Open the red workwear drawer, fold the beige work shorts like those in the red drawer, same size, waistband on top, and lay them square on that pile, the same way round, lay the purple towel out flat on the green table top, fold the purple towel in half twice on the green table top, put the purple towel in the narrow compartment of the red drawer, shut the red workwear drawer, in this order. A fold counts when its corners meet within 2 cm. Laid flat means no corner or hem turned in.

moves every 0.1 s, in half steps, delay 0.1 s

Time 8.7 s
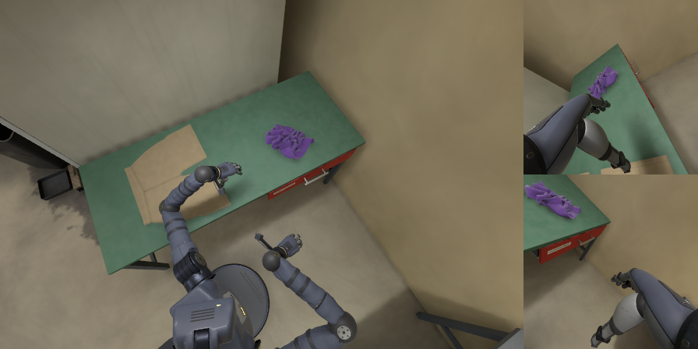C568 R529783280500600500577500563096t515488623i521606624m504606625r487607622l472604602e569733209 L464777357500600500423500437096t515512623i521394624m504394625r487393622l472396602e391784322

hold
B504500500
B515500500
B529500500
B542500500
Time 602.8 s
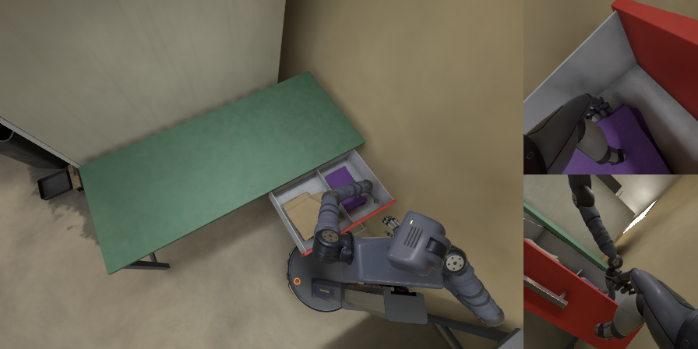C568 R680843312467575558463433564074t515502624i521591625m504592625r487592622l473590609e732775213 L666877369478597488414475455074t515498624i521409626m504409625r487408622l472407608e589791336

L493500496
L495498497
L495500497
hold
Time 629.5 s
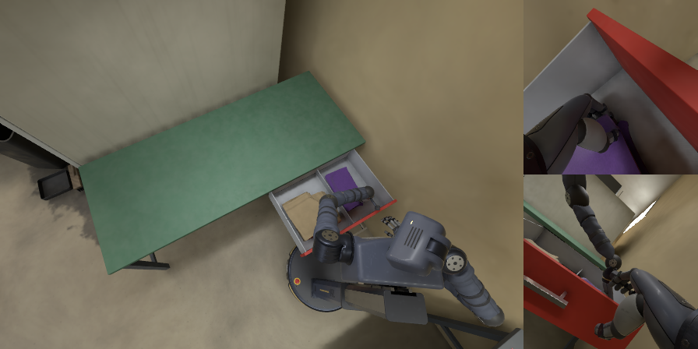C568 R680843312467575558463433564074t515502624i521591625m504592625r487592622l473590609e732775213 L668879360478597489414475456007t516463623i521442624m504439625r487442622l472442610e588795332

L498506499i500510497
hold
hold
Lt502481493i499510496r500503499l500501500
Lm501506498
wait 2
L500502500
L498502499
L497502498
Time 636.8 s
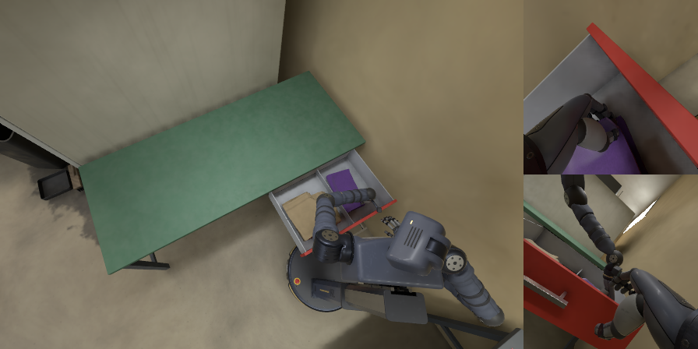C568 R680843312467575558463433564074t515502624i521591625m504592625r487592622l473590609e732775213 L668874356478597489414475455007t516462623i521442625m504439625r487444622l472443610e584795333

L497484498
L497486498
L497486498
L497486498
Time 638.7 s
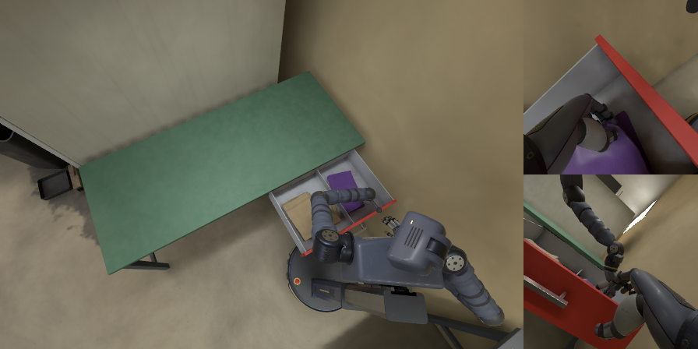C568 R680843312467575558463433564074t515502624i521591625m504592625r487592622l473590609e732775213 L664867354479597489414476455007t516462623i521442625m504439625r487444622l472443610e577794336

L501510498
L502512497
L502512497
L502512497
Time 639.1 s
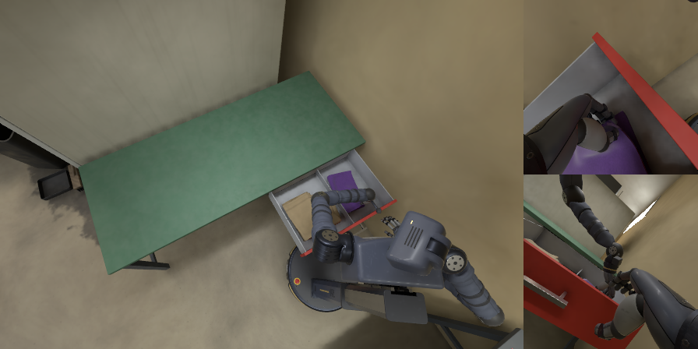C568 R680843312467575558463433564074t515502624i521591625m504592625r487592622l473590609e732775213 L665870354479597489414476455007t516462623i521442625m504439625r487444622l472443610e578795335

L502512497
L503512495
L503512495
L502512497
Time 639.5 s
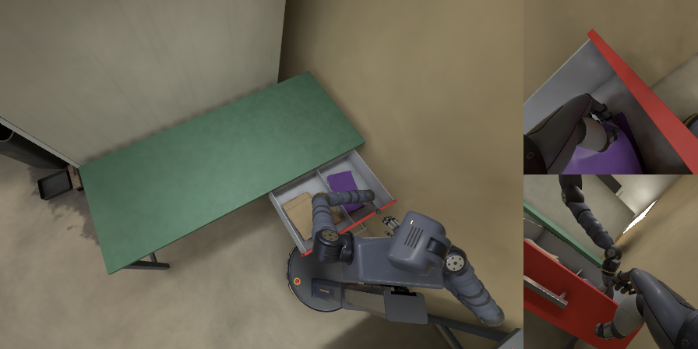C568 R680843312467575558463433564074t515502624i521591625m504592625r487592622l473590609e732775213 L665872353479597489414476455007t516462623i521442625m504439625r487444622l472443610e579796334

L502512497
L502512497
L502514497
L501514498
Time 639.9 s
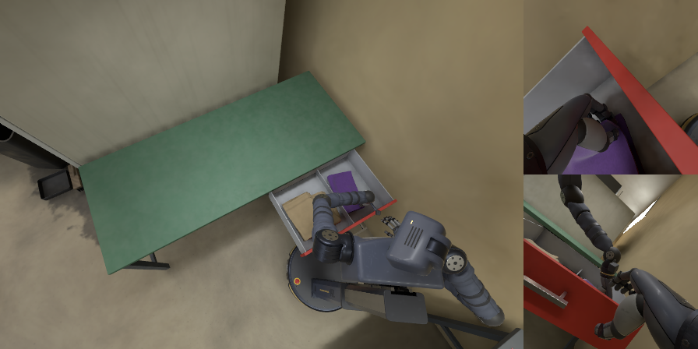C568 R680843312467575558463433564074t515502624i521591625m504592625r487592622l473590609e732775213 L666875352479597489414476455006t516462623i521442625m504439625r487444622l472443610e580797332

L501510498
L499508497l500501500
L499506497
hold
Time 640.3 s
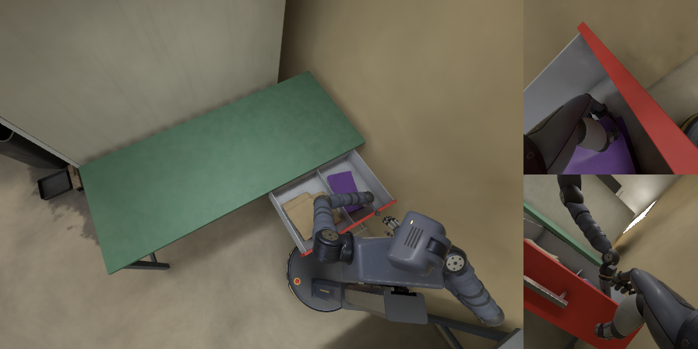C568 R680843312467575558463433564074t515502624i521591625m504592625r487592622l473590609e732775213 L666877352479597489414476455006t516462623i521442625m504439625r487444622l472444610e581798332

L500502500
hold
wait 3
L500500500499500502500
L500502500498500503500
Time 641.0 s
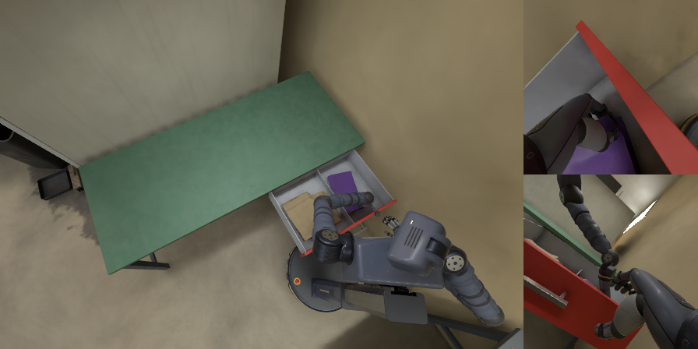C568 R680843312467575558463433564074t515502624i521591625m504592625r487592622l473590609e732775213 L666878352478597489414475455006t516462623i521442625m504439625r487444622l472444610e581798332

L500502500497500505500
L500502500496500507500
L502500501495500508500
L502500501495500508500
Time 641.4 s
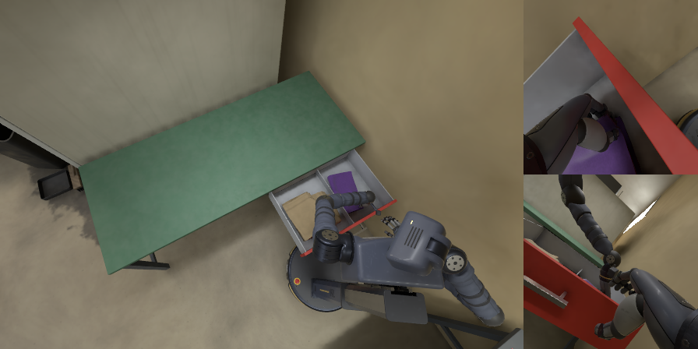C568 R680843312467575558463433564074t515502624i521591625m504592625r487592622l473590609e732775213 L666878352474595486415470456006t516462623i521442625m504439625r487444622l472444610e585797332

L500502500496500509500r500502500
L500502500497500508500
L502502501496500507500
Lt502481492
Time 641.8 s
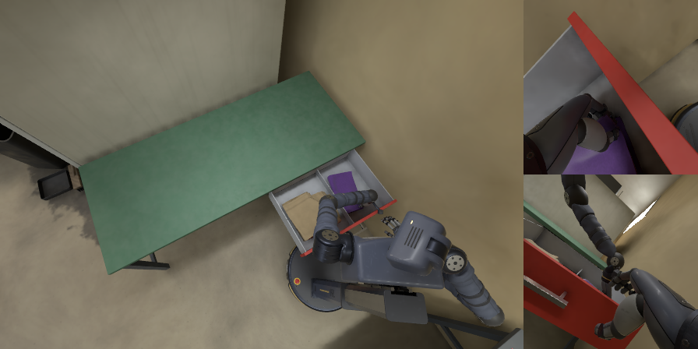C568 R680843312467575558463433564074t515502624i521591625m504592625r487592622l473590609e732775213 L666878352468593483417464457006t516462623i521442625m504439625r487445622l472444610e589796331

L500500500499500502500m500506498
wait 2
L501502498i500512496
L501504498
L501504498m500506498
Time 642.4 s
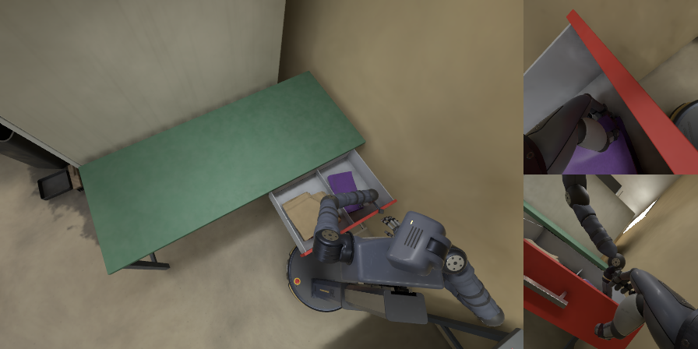C568 R680843312467575558463433564074t515502624i521591625m504592625r487592622l473590609e732775213 L666878352467593483418463457006t516463623i521443625m504440625r487445622l472444610e590796331

Li499511496
L501502498501500498500t501486495i499507497m500504498r500499500l500498500
L502502501502500497500t500497499i499501499m501501499r500496500l500495500
L503500502504500493500t499504501i500497500m501499500r501494500l500494500
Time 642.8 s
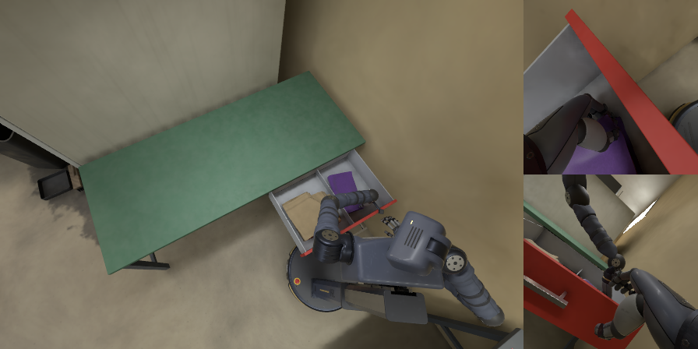C568 R680843312467575558463433564074t515502624i521591625m504592625r487592622l473590609e732775213 L666879351468593483417464457007t516463623i521442625m504440625r487444622l472443610e589796331

L505500503507498490500t499507501i500495500m500497500r501492500l500493500
L503500502505498489500t499507501i500495501m500497501l501494500
L502500501505500489500t499507500i500495500m500496500r500496500l501495500
L502502501504500491500t500507500i500495500m500496500r500497500l500496500
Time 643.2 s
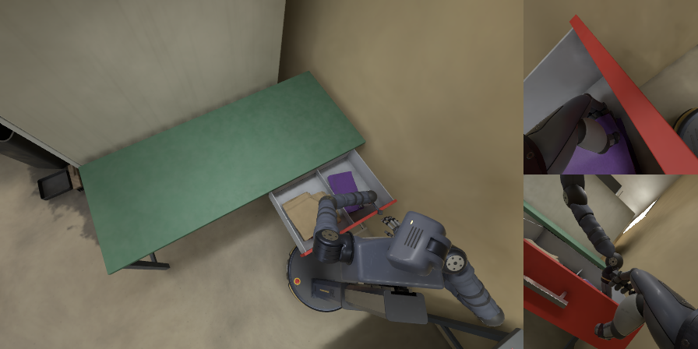C568 R680843312467575558463433564074t515502624i521591625m504592625r487592622l473590609e732775213 L668878352474596486415471455018t515470624i521437625m504437625r488436622l472435610e585797331

L504502500505500492500i500495500
L503500502503500495500m500497501
Li500500501
Lt501494499i500502500m499500500r500505500l500505500
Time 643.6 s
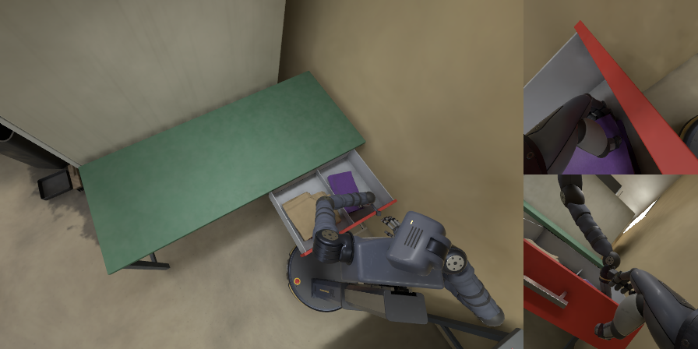C568 R680843312467575558463433564074t515502624i521591625m504592625r487592622l473590609e732775213 L668878352479597489414476455027t515475624i521432625m504434625r488433622l472431610e584798331

Lt501484497i500507499m500503499
Lt502477494i500510497m500506498
Lr500502500l500502500
Lt501492498i500504499r500503500l500502500
